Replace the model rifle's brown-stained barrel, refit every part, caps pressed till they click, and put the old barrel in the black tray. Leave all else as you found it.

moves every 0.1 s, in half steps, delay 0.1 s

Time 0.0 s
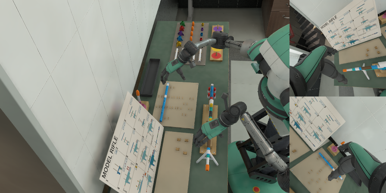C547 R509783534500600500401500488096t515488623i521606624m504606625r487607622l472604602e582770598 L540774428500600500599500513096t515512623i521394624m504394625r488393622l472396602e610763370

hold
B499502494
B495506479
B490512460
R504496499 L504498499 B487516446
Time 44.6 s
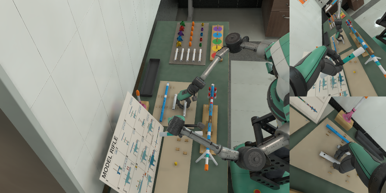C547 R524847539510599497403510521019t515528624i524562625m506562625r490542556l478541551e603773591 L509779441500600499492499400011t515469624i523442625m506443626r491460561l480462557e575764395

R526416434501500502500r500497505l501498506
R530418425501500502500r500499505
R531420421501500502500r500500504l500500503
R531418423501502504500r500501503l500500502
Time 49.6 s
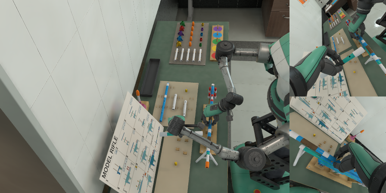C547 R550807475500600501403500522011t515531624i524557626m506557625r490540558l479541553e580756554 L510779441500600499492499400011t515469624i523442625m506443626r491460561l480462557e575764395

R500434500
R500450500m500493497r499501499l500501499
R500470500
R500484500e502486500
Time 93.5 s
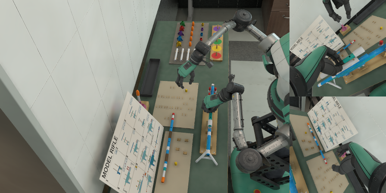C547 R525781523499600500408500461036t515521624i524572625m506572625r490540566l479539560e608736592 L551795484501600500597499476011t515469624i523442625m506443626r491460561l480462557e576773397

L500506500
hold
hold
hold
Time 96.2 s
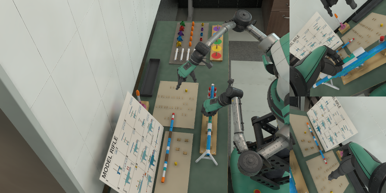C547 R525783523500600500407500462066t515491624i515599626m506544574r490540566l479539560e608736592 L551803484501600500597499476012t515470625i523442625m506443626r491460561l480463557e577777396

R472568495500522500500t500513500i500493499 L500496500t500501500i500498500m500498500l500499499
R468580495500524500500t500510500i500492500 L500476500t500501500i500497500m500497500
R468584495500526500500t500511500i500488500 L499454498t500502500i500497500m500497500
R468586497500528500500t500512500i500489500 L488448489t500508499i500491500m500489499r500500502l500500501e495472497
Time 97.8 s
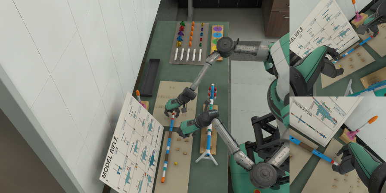C547 R503845520501600500403501523021t515522624i515572625m506544574r490540566l479539560e584759567 L518811457501600500598499479036t515479625i523428625m506428625r490460566l479461559e587777382

R500508498 L424560439
R500504500 L424562439500498502500
R500502500 L424562439500498502500
L424560439499498504500
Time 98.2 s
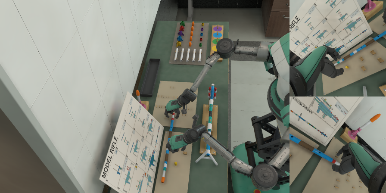C547 R503847520501600500403501523021t515522624i515572625m506544574r490540566l479539560e584761566 L503824444501600499598499481036t515479625i523428625m506428625r490460566l479461559e588779381

L426562441
L429566444500496502500
L438568450
L456564467
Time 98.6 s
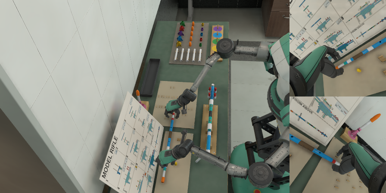C547 R503847520501600500403501523021t515522624i515572625m506544574r490540566l479539560e584761566 L488837431500600499599500483036t515479625i523428625m506428625r490460566l479461560e586782385

L477554484
L492536498
L498518500
hold
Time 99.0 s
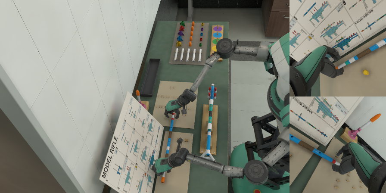C547 R503847520501600500403501523021t515522624i515572625m506544574r490540566l479539560e584761566 L484846428500600499599500483036t515479625i523428625m506428625r490460566l479461560e584786390

hold
hold
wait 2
R500510502t500505500i500496500 L502510500t500494500i500504500m500504500
R499522504 L502522499e500502500
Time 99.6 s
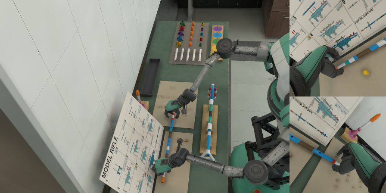C547 R503847520501600500403501523021t515522624i515572625m506544574r490540566l479539560e584761566 L484847428499600499599500483036t515479625i523428625m506428625r490460566l479461560e584786390

R500528502t500505500i500496500 L502528499t500495500i500504500m500504500e500504502
R500524500500500502500t500504500i500496500 L500522498t500495500i500504500m500504500e501504504
R500516500t500504500i500496500 L502514500t500495500i500504500m500504500
R502510500t500504500i500496500 L502508500t500495500i500504500m500504500
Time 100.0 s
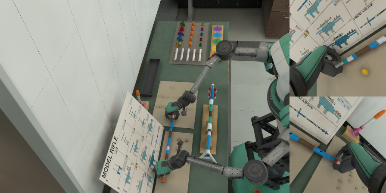C547 R502851521501600500403501523013t515528624i515568625m506544574r490540566l479539560e583764565 L484851427499600499599500483024t515472625i523433625m506433625r490460566l479461560e584787391

Rt500504500i500496500 Lt500496500i500504500m500504500
Rt499504500i500496500 Lt500495500i500504500m500504500
Rt500505500i500496500 L498500500t500495500i500504500m500504500
Rt500505500i500496500 Lt500495500i500504500m500504500
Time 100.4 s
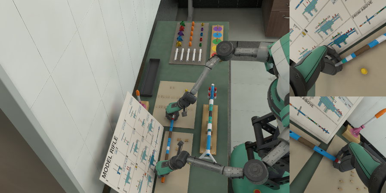C547 R503852521500600500403500523007t515532625i515563625m506544574r490540566l479539560e583764564 L484852427499600499599500483013t515467625i524438625m506438625r490460566l479461560e584788391

Rt500506500i500495500 Li500504500m500504500
Rt500504499i500498499 Lt500498499i500501500m501500500
Rt501508497i501494498m500500498r500500498l500500498 Lt500493498i500502499m500502499r500499499
Rt501512495i502490496m500500497r500500497l500500497 Lt500489496i499504498m500504498r500500497l500500497
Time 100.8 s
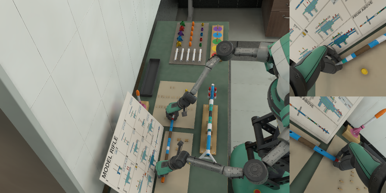C547 R503852521500600500403500523003t515534625i515561626m506544574r490540566l479539560e583764564 L484852427499600499599500483009t515465625i524441626m506441626r490460566l479461560e584787391

Ri502489497m500500497r500500497 Lt501487496i499505498m500505498l501500497
Ri502489496m500500497r500500497l501500497 Lr500500497
R500500500t501511497m500500497r500500497 Li499506498m499506497r500500497l501499498
Rm500500497r500500497l501501498 Ll501499498
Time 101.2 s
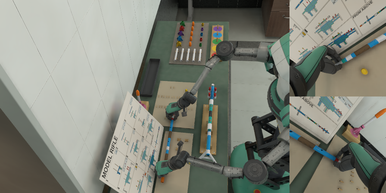C547 R503853521500600500403500523002t515535624i516560625m506544571r490540563l479539557e583764564 L484852427499600499599500483008t515463624i524441625m507440625r490460563l479461557e584788391

Ri501489497m500500497r500500497l500500498 Lr500500498l501501500
Ll501501500
Rm500500497r500501497l500500498 Lm500505498
Ll501501501
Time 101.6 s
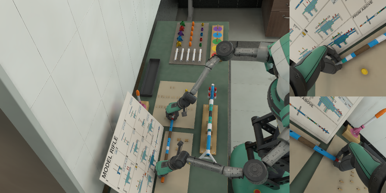C547 R502852521500600500403500523002t515535624i516560625m506544568r490540559l479539554e583764564 L484852427499600499599500483007t515463624i524441625m506441625r490460561l479461556e584788391

Rm500500497l500501498
hold
Rm500501498r499501499l500501499
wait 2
Rm500500499r500502499l500501499
hold
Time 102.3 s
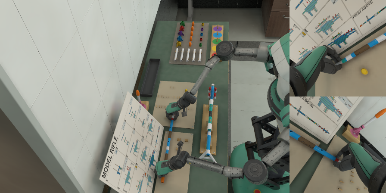C547 R502852521500600500403500523003t515535624i516560625m507545563r490542556l478541551e583764564 L484852427499600499599500483007t515463624i524441625m506441625r490460561l480462556e584788391

hold
hold
hold
hold
hold
Rl501500502
hold
hold
Rl501500502
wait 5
R502500517
R506500534
R509500549 L500500502
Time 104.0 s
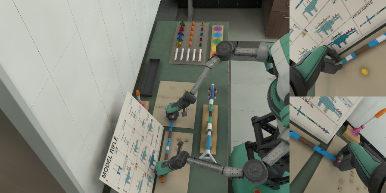C547 R503852521500600500403500523002t515535624i516560625m507545563r490543556l479541553e584764565 L484852427499600499599500483007t515463624i524441625m506441625r490460561l480462556e584788391

R509500547 L498502500
R508500537 L497502487
R505500522 L495502470498500501500
L491502453
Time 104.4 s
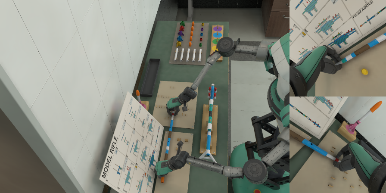C547 R504852530500600500403500523002t515535624i516560625m507545563r490543556l479541553e586763572 L483852427499600499599500483007t515463624i524441625m506441625r490460561l480462556e584788391

L487502441
L487502441
L489502452
L493502468
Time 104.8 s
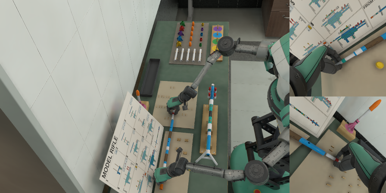C547 R505852531500600500403500523002t515535624i516560625m507545563r490543556l479541553e587763572 L481852416499600498599501483007t516463624i524441625m506441625r490460561l480462556e585787390

L496502483
L500502492
hold
hold
